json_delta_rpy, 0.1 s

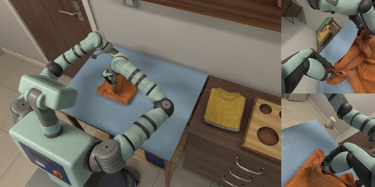R 475 19 153, 0 -7 -100, -1 100 -7, 0, tips 12 30 105, 18 42 105, 4 43 106. L 604 29 153, 6 -12 -99, -9 99 -12, 0, tips 12 -30 105, 18 -41 105, 3 -39 106. Base. Camera -49 -536 1125, 45 32 -83, 46 -88 -10

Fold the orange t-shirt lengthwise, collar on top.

{}
